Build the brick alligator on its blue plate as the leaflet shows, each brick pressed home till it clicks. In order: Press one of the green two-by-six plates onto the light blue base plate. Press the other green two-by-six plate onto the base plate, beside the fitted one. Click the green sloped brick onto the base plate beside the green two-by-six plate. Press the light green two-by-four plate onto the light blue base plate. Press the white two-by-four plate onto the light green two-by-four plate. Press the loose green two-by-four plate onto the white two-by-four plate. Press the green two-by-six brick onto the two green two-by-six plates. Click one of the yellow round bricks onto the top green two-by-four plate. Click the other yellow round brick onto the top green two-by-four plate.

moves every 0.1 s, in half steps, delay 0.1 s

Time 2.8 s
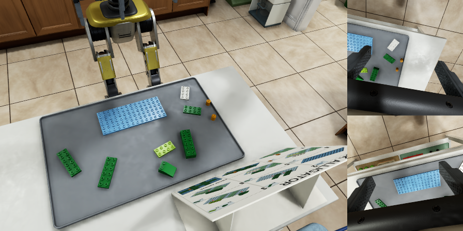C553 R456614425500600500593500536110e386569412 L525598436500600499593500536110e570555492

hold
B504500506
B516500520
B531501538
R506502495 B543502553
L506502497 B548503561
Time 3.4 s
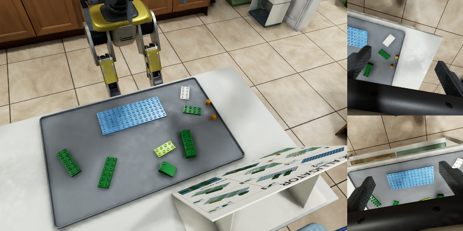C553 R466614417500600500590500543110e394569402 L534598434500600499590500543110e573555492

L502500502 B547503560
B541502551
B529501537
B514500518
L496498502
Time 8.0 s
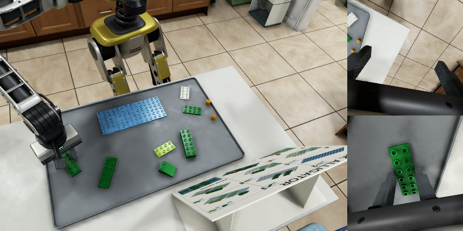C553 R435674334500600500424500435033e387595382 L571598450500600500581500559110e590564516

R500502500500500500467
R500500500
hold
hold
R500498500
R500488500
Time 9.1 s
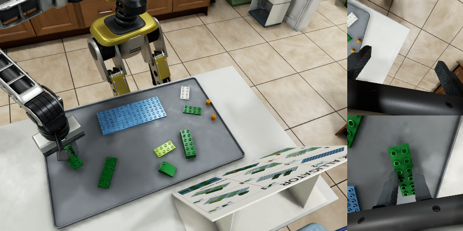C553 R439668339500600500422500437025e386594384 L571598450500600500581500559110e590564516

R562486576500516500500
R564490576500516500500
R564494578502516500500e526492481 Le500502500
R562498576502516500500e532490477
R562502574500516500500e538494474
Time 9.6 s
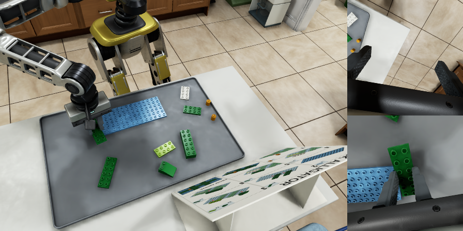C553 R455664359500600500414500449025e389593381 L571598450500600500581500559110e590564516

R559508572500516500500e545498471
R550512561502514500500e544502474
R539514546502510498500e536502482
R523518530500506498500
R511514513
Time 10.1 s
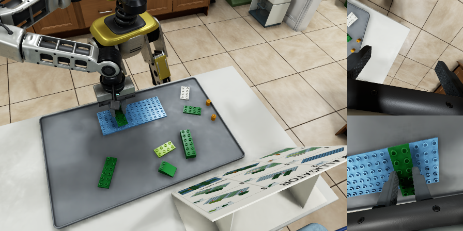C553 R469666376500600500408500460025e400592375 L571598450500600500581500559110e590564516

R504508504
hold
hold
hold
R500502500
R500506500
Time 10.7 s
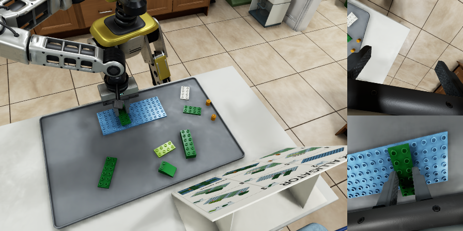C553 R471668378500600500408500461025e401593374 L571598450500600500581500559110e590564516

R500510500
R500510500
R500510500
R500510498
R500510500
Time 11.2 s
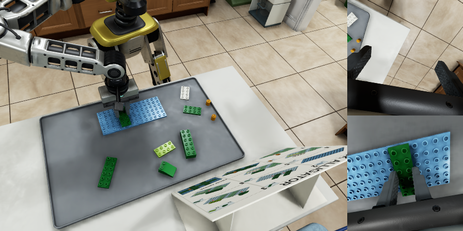C553 R471671377500600500408500461025e402594373 L571598450500600500581500559110e590564516

R500508500
R500506500
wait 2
R500508500
R500516500
R500520500
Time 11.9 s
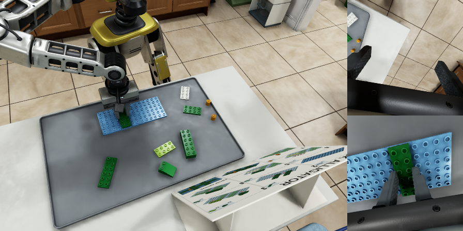C553 R471672377500600500408500461025e402594373 L571598450500600500581500559110e590564516

R500526500
R500530500502500500500
R500528500
hold
hold
R500514500
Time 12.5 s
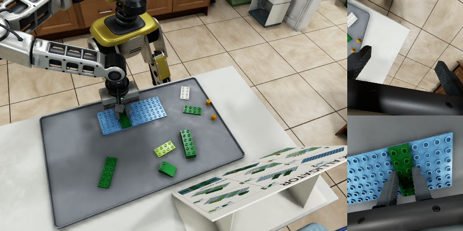C553 R471673377500600499408500461025e403595373 L571598451500600500581500559110e590564516

R500502500502500500510
R500500500502500500507
R500498500
hold
hold
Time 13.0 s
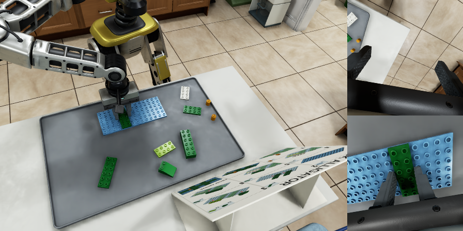C553 R471673377500600500408500461032e402595373 L571598450500600500581500559110e590564516

R500488500
R500476496
R497468472500508500500
R494468444500518500500
R492474418500524500500
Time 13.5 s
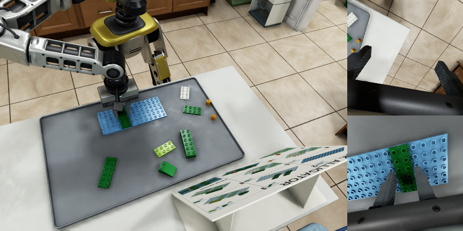C553 R470669375500600500407500463032e401594374 L571598450500600500581500559110e590564516

R490484404500528500500e500490500
R488494401500530500500e512492495
R490498399498530500500
R490504400498530502500
R490508402500530500500
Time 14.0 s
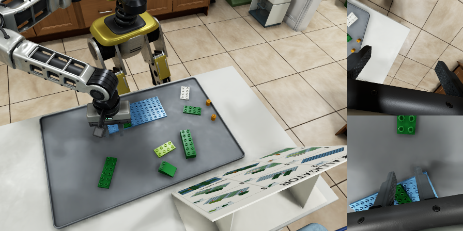C553 R468664351500600500401500488032e402592374 L571598450500600500581500559110e590563517

R491514410500528500500
R490518423498524500500
R494524444498516500500
R497530466498510500500
R498526484
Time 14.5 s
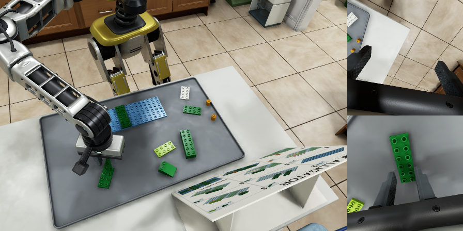C553 R465669329500600501401500511032e410594370 L571598450500600500581500559110e590563517

R498518496
R500510500
hold
hold
hold
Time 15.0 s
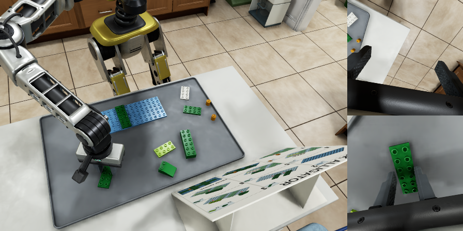C553 R465673327500600500401500513032e412596370 L571598450500600500581500559110e590563517

R498504500
R498508500
R498508500
R500504502
hold
hold
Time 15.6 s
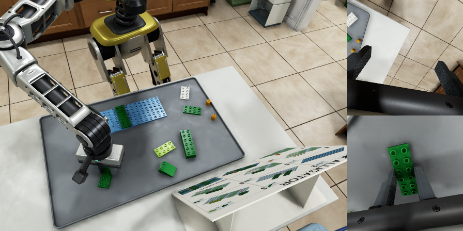C553 R465674327500600500401500513032e412597370 L571598450500600500581500559110e590563517

R500500498500500500468
hold
hold
hold
hold
R500488502
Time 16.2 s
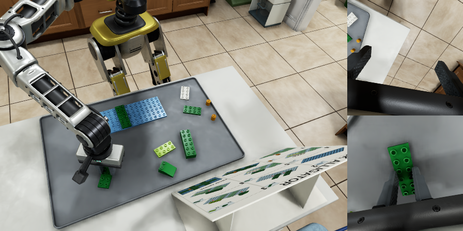C553 R465674327500600500401500513025e412597370 L571598450500600500581500559110e590563517

R503474506
R511466529500492500500
R520466556500484500500
R528472580500480500500e480480506 Le498500500
R533482591502476500500e486482505
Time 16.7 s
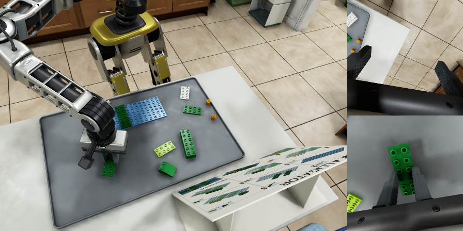C553 R468667335500600499400500505025e409594371 L571598450500600500581500559110e590563516

R534490597502474500500
R534492597502474500500 L500500500
R536496599500474500500
R536500599500474500500
R536506597502474500500
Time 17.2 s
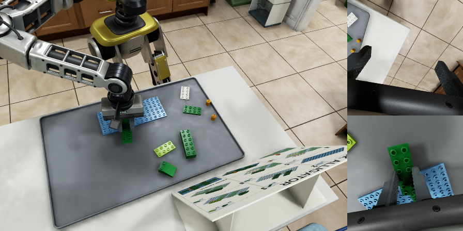C553 R477665361500600499402500482025e408591371 L571598450500600500581500559110e590564517

R533510591502476500500
R528514580502478500500e539500490
R522516562500482500500
R514516539500490500500
R508516519500496500500
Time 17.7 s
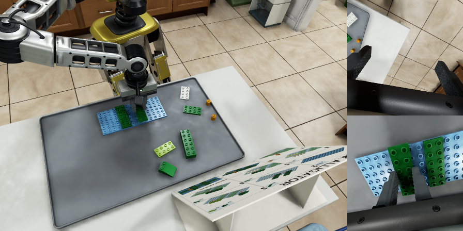C553 R485668382500600500407500463025e416592369 L571598450500600500581500559110e590564517

R503510508502498500500
R500504502
hold
hold
R500502500
R500506500
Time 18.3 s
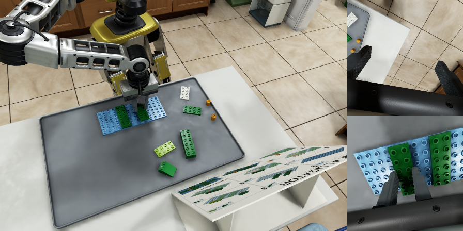C553 R485670384500600500408500462025e418593368 L571598450500600500581500559110e590564517

R500508500
R500508498
R500506498
R500506500
hold
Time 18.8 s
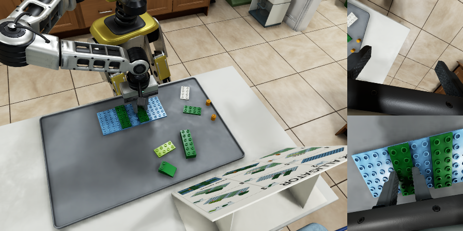C553 R485672384500600500408500462025e418594368 L571598450500600500581500559110e590564517

hold
R500502500500500500500
hold
R500506500
R500512500
R500518500
R500524500
R500528500
R500530500
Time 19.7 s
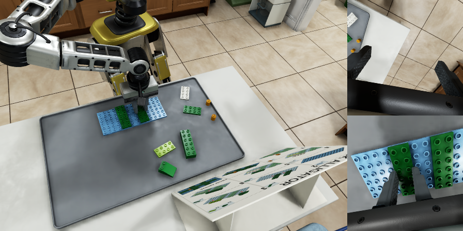C553 R485672384500600500408500462025e419594368 L571598450500600500581500559110e590564517

R500528500
hold
hold
R500512500
R500502500500500500510
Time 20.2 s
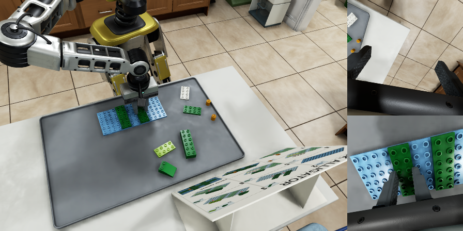C553 R485673384500600500408500462025e419595368 L571598450500600500581500559110e590564517

R500498500500500500507
hold
hold
R500498500
R500488500
R503474494500498500500
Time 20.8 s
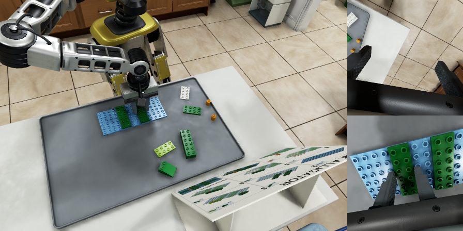C553 R485673384500600500408500462032e419595368 L571598450500600500581500559110e590564517

R513466471500488500500
R525466445500476500512
R533472428502468500500e524480498
R538480420500464500500
R538486416500464500500
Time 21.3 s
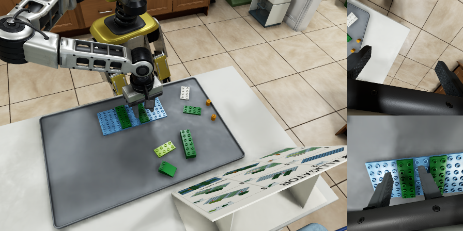C553 R490665374500600500414500448044e421591368 L571598450500600500581500559110e590564517

R538492416500462500500
R538496416500462500500
R538498416498462500500
R538500416498462500500
R538502416498464500500
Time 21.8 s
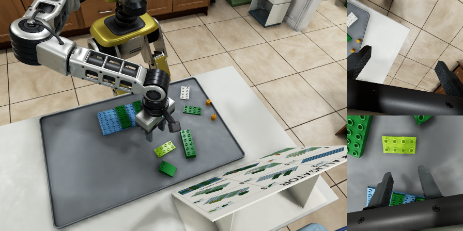C553 R500663351500600501437500422044e432592367 L571598450500600500581500559110e590564516

R534508422500466498500
R531514429500468498500
R523522445498476500500
R517526464498484500500
R508526481498492500500
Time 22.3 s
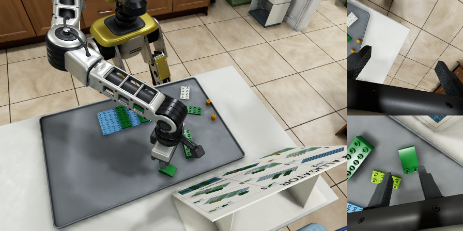C553 R509665332500600501462501408044e449597369 L571598450500600500581500559110e590564516

R501520492
R500510498
hold
hold
R498510502500504500500
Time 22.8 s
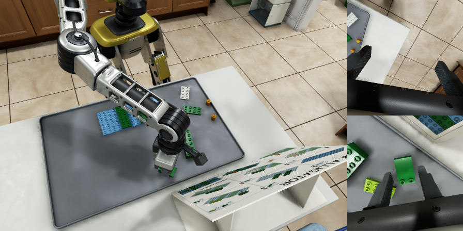C553 R510669329500600500465500406044e452600370 L571598450500600500581500559110e590564516

R496520502500506500500
R496524502500506500500
R498520500
R500514500
R502506500500500500460
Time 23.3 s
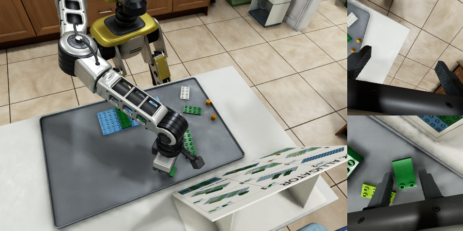C553 R509674330500600500462500408044e452602370 L571598450500600500581500559110e590564516

R500500500500500500460
R500500500500500500460
R500500500500500500490
R500498500500500500490
R500486500500500500490
R496472504500506500500
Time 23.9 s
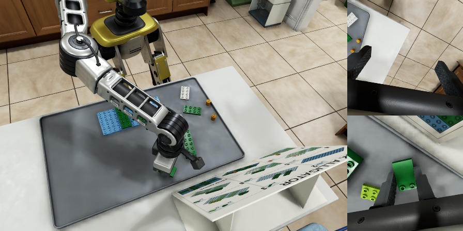C553 R509674330500600500462500408030e452602370 L571598450500600500581500559110e590564516

R480466518500528500500
R461468536500554500500e434466484
R446476548500572500500e418462486
R441482552502580500500e419474492
R441488554502584500500e419480498 Le500498502
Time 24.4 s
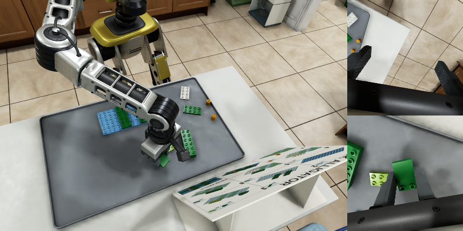C553 R502667336500600499433499426030e439595367 L571598450500600500581500559110e590564517

R441492554500586500500
R439494556500586500500
R439494554502586500500
R441496554502586500500
R441498554502586502500
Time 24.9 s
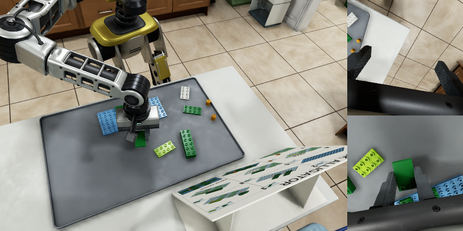C553 R486664351501600499400501495030e418591368 L571598450500600500581500559110e590563517

R441500554500584502500
R441502554500584500500
R443504552502584500500e442502524
R445508550502580500500e446500525 Le502502500
R454512543500568500500
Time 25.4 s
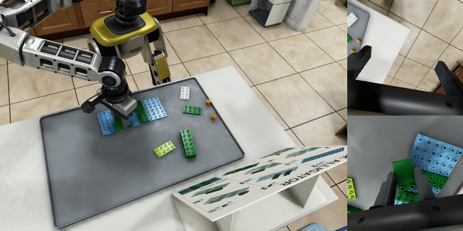C553 R470664365500600500425501567030e401592374 L571598450500600500581500559110e590563517

R463514536500554500500
R476514522502536502500
R485516514502520502500
R494510505500508500500
hold
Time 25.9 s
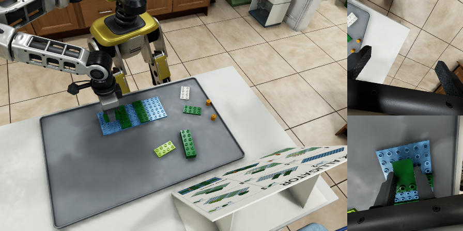C553 R462668373500600500460500592030e393593378 L571598450500600500581500559110e590564517

R500500500500500500500
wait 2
R500504500
R498508500
R498510500
R500510500
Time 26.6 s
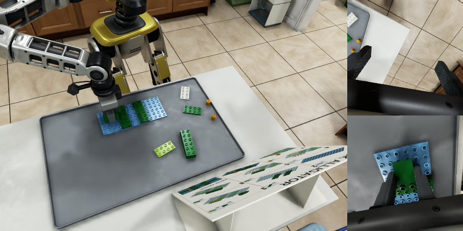C553 R461669374500600500461500592030e392593379 L571598450500600500581500559110e590564517

R500510500
R500510500
R500508500
R500506500
R500504500
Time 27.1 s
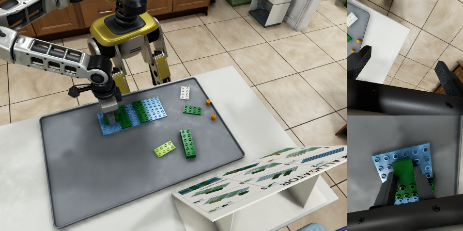C553 R461672374500600500461500592030e393594378 L571598450500600500581500559110e590564517

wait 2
R500510500
R500516500
R500522500
R500526500
R498522500
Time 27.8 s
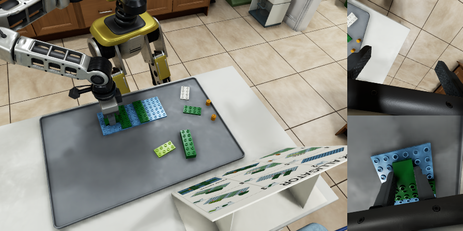C553 R461673373500600500461500592031e393595378 L571598450500600500581500559110e590564517

R498524500
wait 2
R500512500
R500502500500500500510
R500500500500500500509
hold
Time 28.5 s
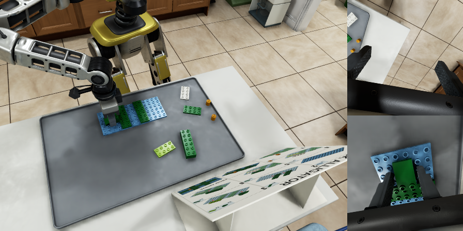C553 R461673373500600500461500592040e393595378 L571598450500600500581500559110e590564517

hold
R500496500
R500486500
R504472498
R523458488
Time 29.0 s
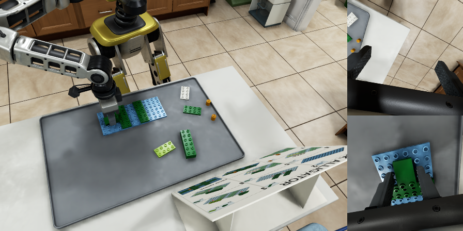C553 R461671373500600500461500592039e393594378 L571598450500600500581500559110e590564517

R546450475500498500494
R568460461500494500500e565476467
R586476451500492500500
R593492447500494500500
R593502449500494500500
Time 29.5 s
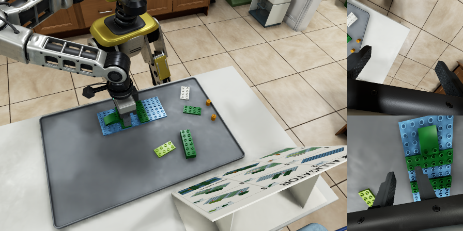C553 R478661364500600500458500591033e405590372 L571598450500600500581500559110e590564516

R591512449500494500500
R591518449500494500500
R584524451500494500500
R574528458498494498500
R553534469498496498500
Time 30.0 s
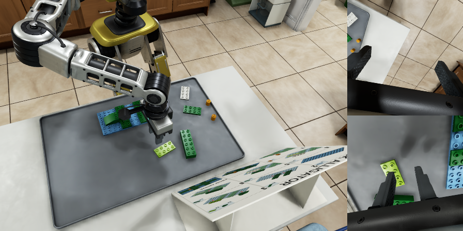C553 R501665351499600501453499588033e431592367 L571598450500600500581500559110e590564516

R532536479
R515530488
R506522497
R500512500
R498504500
